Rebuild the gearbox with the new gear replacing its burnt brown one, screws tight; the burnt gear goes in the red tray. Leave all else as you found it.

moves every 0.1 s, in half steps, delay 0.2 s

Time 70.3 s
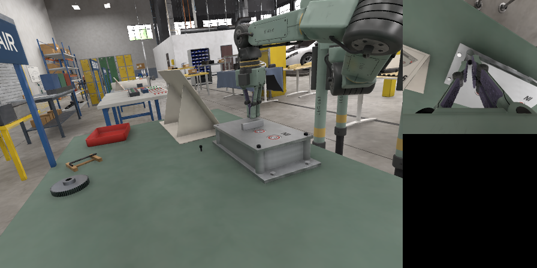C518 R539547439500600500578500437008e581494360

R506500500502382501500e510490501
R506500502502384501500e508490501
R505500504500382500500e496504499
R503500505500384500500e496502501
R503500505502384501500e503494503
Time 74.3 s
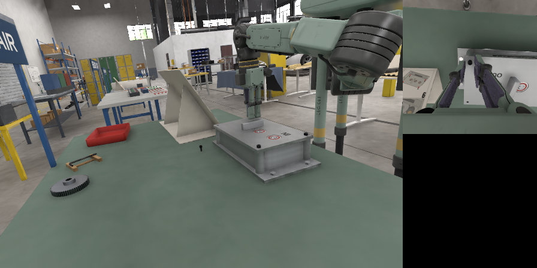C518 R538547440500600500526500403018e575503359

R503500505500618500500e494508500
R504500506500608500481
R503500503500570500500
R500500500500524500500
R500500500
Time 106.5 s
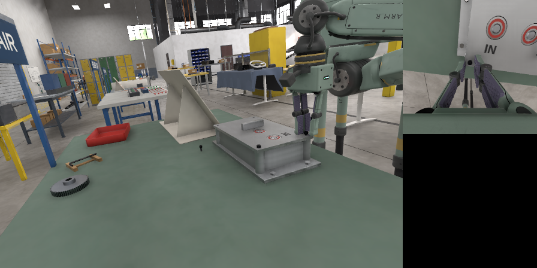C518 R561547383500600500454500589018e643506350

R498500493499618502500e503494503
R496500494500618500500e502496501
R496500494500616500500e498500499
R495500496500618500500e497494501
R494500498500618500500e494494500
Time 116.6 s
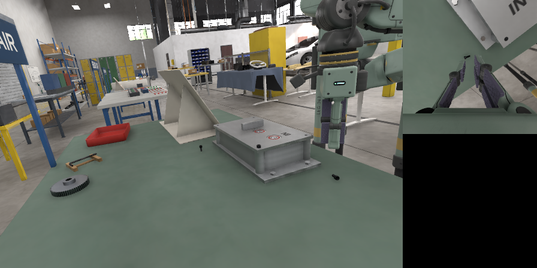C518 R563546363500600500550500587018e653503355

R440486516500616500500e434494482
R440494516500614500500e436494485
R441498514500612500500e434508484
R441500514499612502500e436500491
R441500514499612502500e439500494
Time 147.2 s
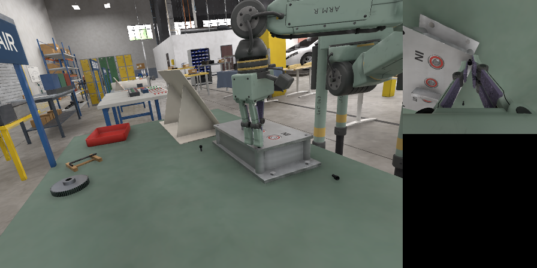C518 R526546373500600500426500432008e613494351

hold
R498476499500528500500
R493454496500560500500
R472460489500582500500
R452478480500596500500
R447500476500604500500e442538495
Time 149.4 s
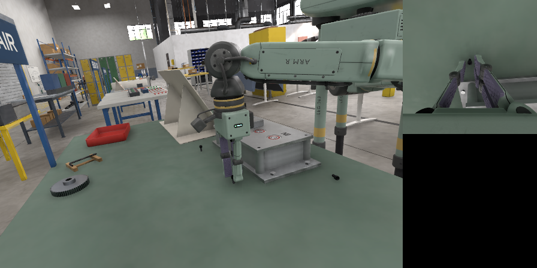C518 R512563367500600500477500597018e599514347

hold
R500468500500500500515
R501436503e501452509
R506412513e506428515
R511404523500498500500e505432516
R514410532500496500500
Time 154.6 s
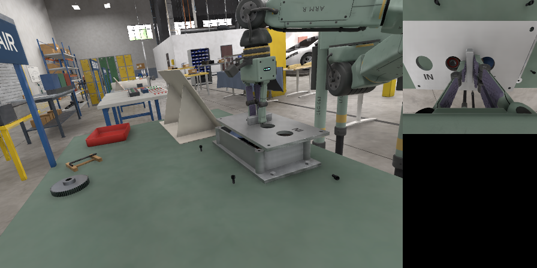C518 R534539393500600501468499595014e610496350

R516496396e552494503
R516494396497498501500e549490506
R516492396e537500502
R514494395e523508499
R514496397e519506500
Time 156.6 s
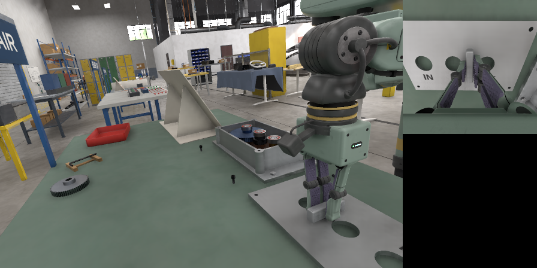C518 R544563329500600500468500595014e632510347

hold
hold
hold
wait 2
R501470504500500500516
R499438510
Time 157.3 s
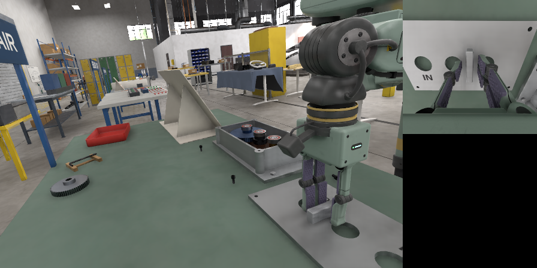C518 R544564329500600500468500595034e632511347

R497414528
R492410548
R488418568
R487438582
R485456594
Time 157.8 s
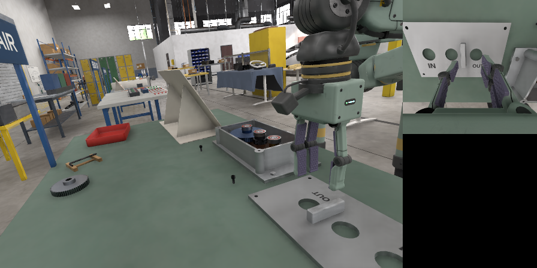C518 R543549334500600500467500595049e631502349

R482466604
R480478616
R480488622
R479494626
R479498626e447484506
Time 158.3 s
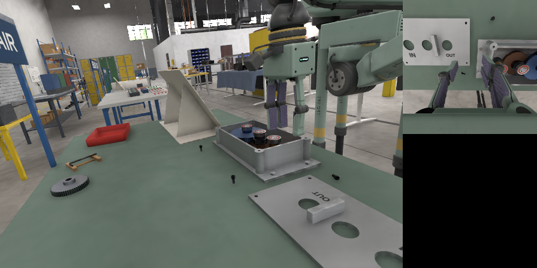C518 R538535362500600499468501595050e626492352

R478500628e431506498
R478502628e423500504
R481502618e416508505
R483502614e415508509
R485516588e434502514
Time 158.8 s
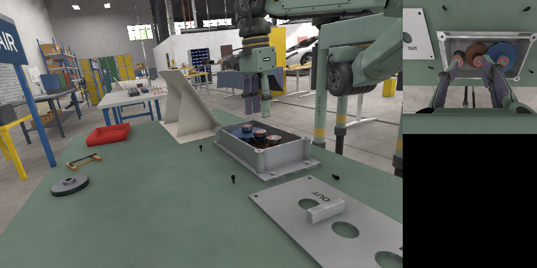C518 R533534397500600499467501595050e610488354

R490530562e447516507
R494536532e460540493
R497532509e480536489
R500520500e496518494
R500508500
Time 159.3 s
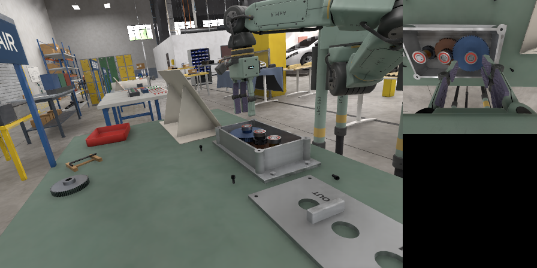C518 R530538418500600499468501595050e592492355

R500504500
hold
R500500500
hold
hold
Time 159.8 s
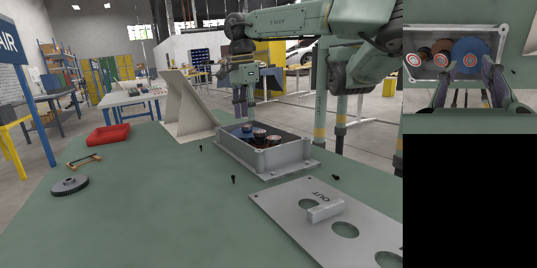C518 R529542418500600500468500595050e592495355

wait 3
R500520500
R500538500
R500538500
R500530500
R500516500
R500504500
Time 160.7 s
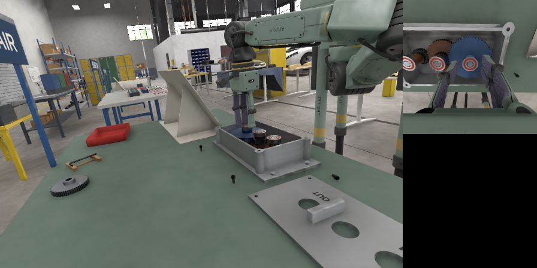C518 R529548418500600500468500595050e592497354

hold
R500500500500500500460
R500500500500500500460
R500500500500500500460
R500500500500500500460
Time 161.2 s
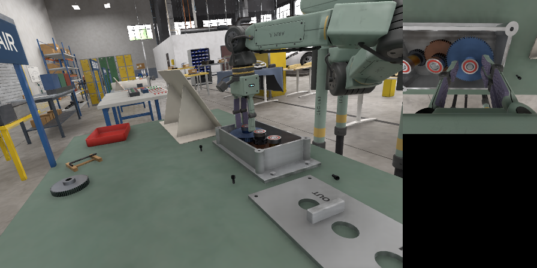C518 R529551418500600500468500595048e592498353

R500500500500500500466
hold
hold
hold
hold
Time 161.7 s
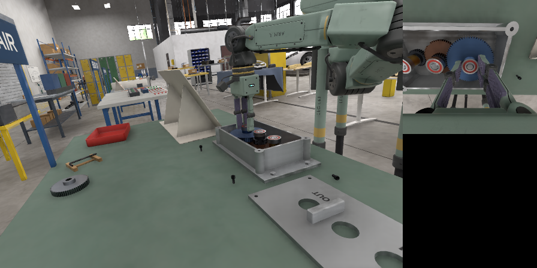C518 R529551418500600500467500595033e592498353

hold
R500496500500538500500
R500492500500578500500
R498490499500598500500
R498490499500606500500e491518497
R500490500500606500500e496506499
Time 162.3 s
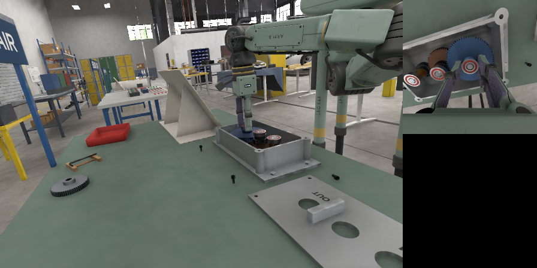C518 R529550418500600500505500600033e590501353

R500490500499606502500e501492503
R500490500499608502500e497500501
R500492500500592500500e503486503
R500492500500520500500e515462507
R500492500500440500500e515464507
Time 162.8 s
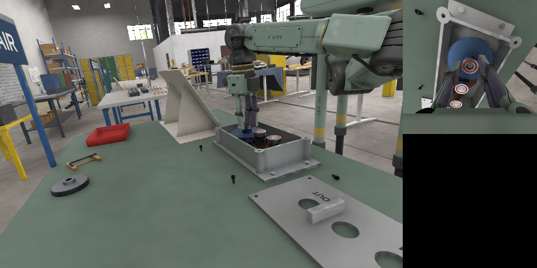C518 R529549419500600500586500551033e589504352

R500490500500404500500e513468506
R500490500500398500500e516460510
R500492500500398500500e509480505
R500492500499396502500e507486504
R500494500500398500500e502496501
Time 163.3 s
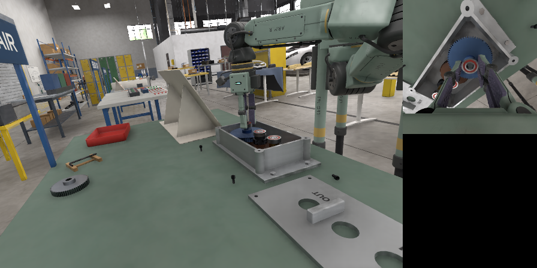C518 R529548418500600500541500591033e592495354

R502492501500404500500e503490503
R500484500500440500500e504484506
R501472498500478500500
R502476501
R500490500
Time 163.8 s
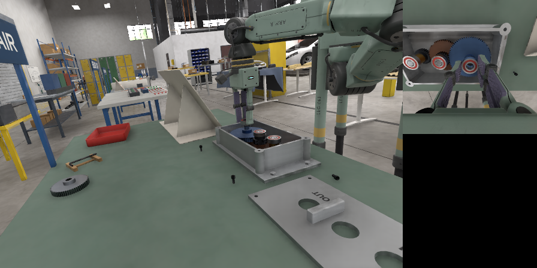C518 R529545418500600500469500595033e593492355

R500498500
hold
R500498500
hold
R496500499
R478496490
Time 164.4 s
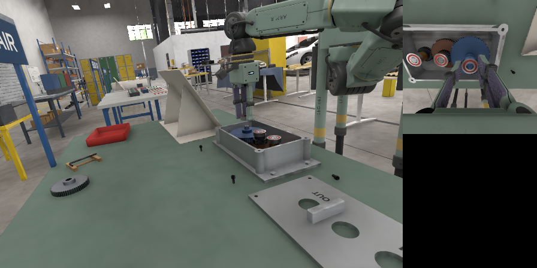C518 R529542418500600500468500595033e594490356

R454492480
R431494473
R418498468
R424504470
R435508474
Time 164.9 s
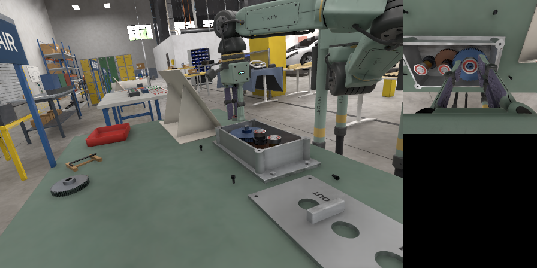C518 R520541415500600500468500595033e589491357

R444518477
R450530479
R460542482
R470550488
R479560493
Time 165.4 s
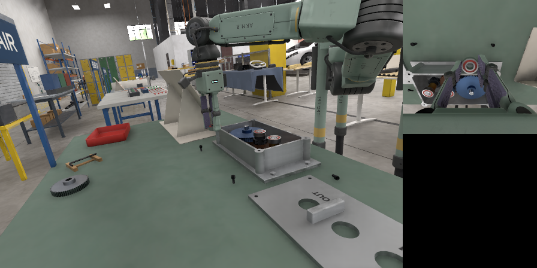C518 R502545407500600500468500595033e579494360

R485568495
R492562497
R498550499
R502532501
R500514500500500500517
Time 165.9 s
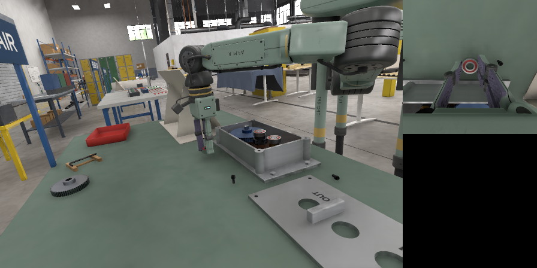C518 R497561405500600500468500595033e575502360

hold
hold
hold
hold
hold
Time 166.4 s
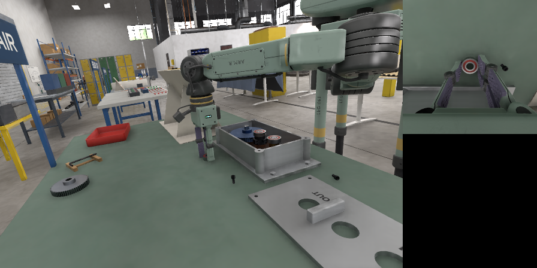C518 R497566405500600500468500595033e575504359

hold
hold
hold
hold
R500468500e502494501
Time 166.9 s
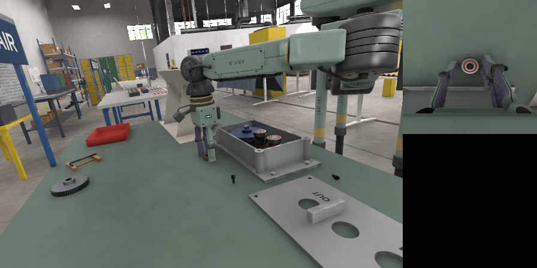C518 R497566405500600500468500595050e575504359

R500436500
R500416500
R502412501
R515420499
R535440497
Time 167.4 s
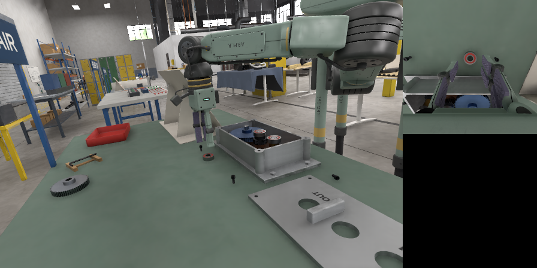C518 R497554405500600500468500595050e575500360

R561464493
R584478490
R605490489
R618498489
R609500490
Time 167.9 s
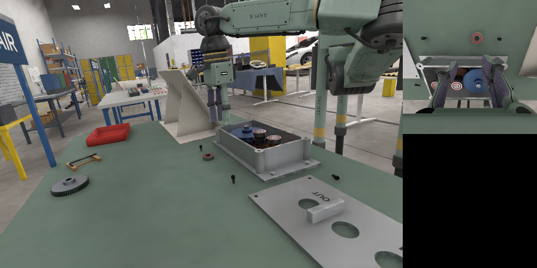C518 R512539404499600500468500595050e586492358

R585502491
R553512494
R522520499
R504518499
R503510499
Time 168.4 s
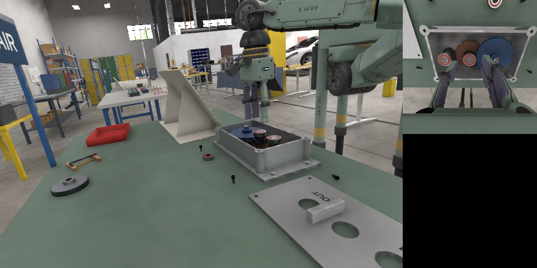C518 R535540402499600500468500595050e609493352

R502504501
hold
hold
hold
hold
hold
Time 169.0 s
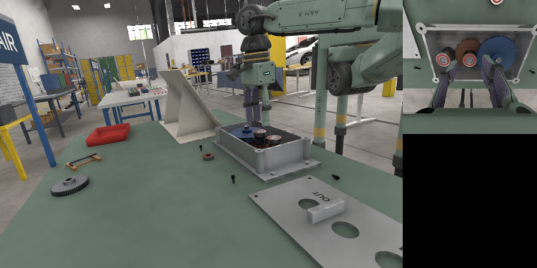C518 R535542402500600500468500595050e609494351

hold
R501520498
R499538497e499524491
R498540499
R499528502
R500516500
hold
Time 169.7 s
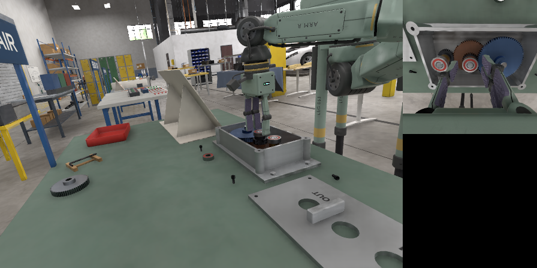C518 R535549401500600500468500595050e609498350

hold
R502498501500500500460
R502498501500500500460
R500500500500500500460
R500500500500500500460
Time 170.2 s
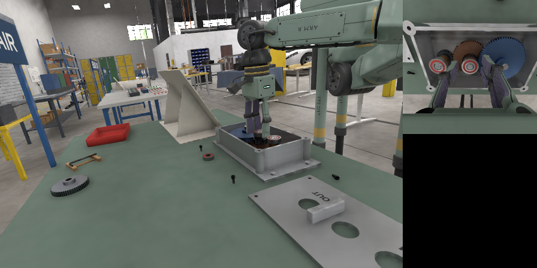C518 R535550401500600500468500595046e609498350

R500500500500500500465
hold
hold
hold
hold
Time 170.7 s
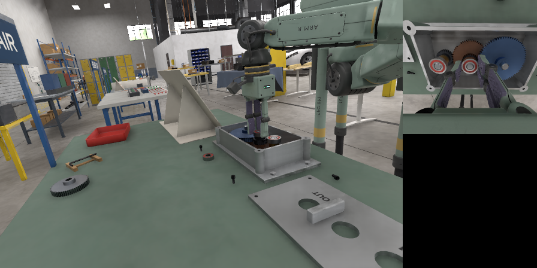C518 R535550401500600500468500595033e609498350

hold
R500496500500538500500
R498492499500578500500
R498490499500598500500
R500490500499602502500e495514496
R500490500499608502500e496506499
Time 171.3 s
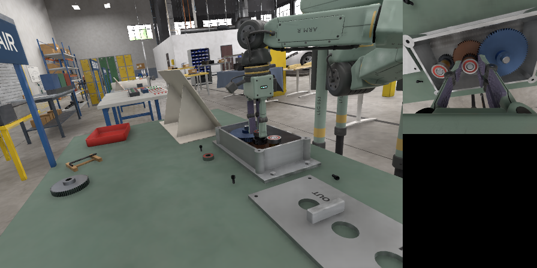C518 R535550401500600500496500600033e607502349

R500490500500606500500e499492502
R498490499500608500500e496500501
R500490500500592500500e503486503
R500490500500518500500e511462510
R500490500500442500500e513462511
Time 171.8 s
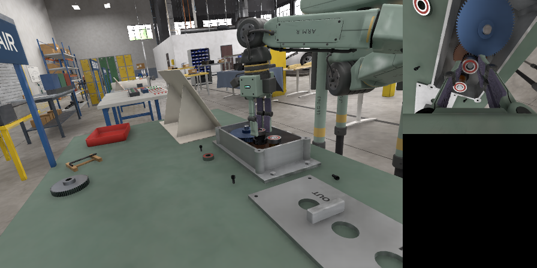C518 R535549401500600500581500558033e606505348

R500490500500404500500e511466510
R501490498500396500500e515458513
R501490498500398500500e508478507
R500492500500398500500e504486506
R500494500500398500500e501496503
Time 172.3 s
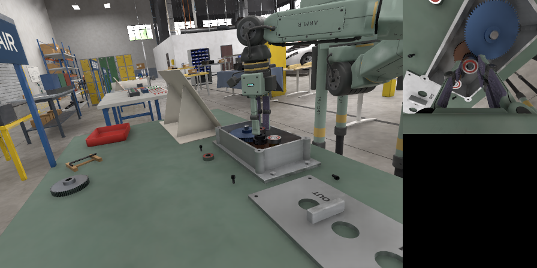C518 R535548401500600501557499582033e609495351

R502494501498406499500e503492503
R500482500500440500500
R500472500
R502478501
R500490500
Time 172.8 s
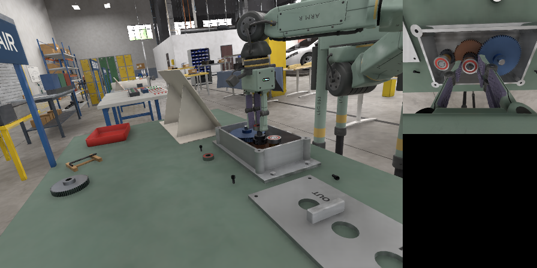C518 R535545401500600500469500595033e611492352

hold
hold
hold
R478494490
R449490481
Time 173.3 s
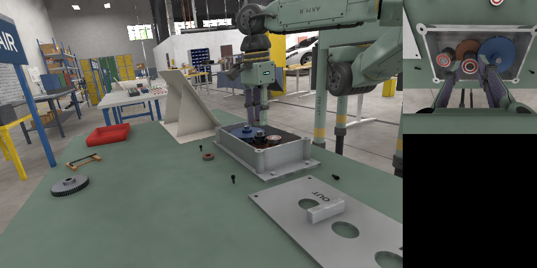C518 R535542401500600500468500595033e611491352

R427494473
R416500468
R422504469
R435510474
R446518478
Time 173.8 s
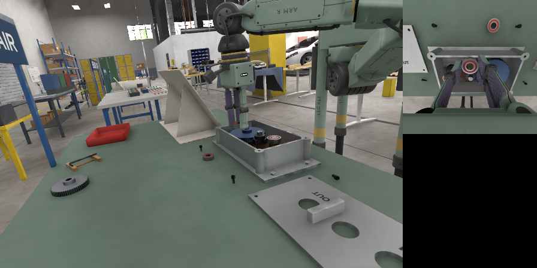C518 R518541395501600501468499595033e600491354

R453528482
R463540485
R470550488
R477562492
R485568495
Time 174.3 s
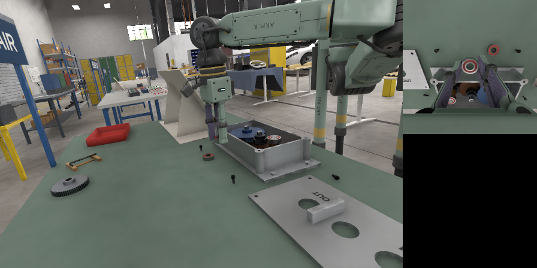C518 R505549390500600500468500595033e589495356

R492564497
R498550499
R500532500
R500514500500500500517
hold
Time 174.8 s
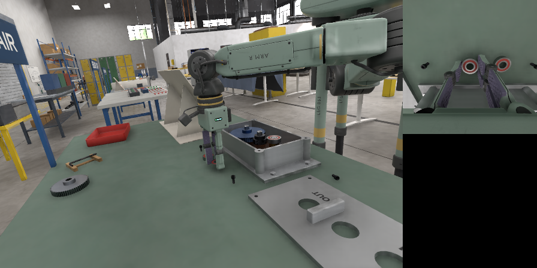C518 R502565389500600500468500595033e586502354

hold
hold
hold
hold
hold
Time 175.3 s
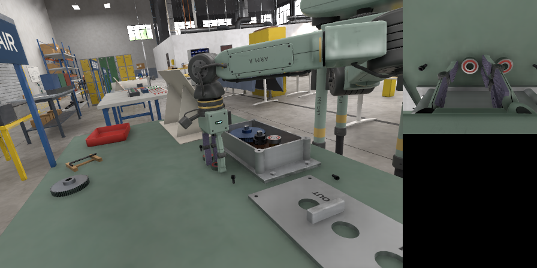C518 R502566389500600500468500595050e586503354

hold
R500470500500500500495
R500438500
R500422500
R503418503
R514428515e508472507
R529450533
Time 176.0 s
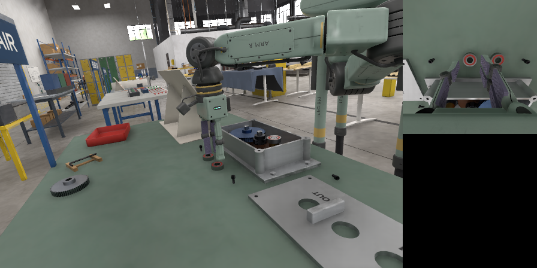C518 R502555389500600500468500595045e587498355

R549470555
R566484573e526484498
R575494584e516510491
R578500587e510514491
R566502573e507500498
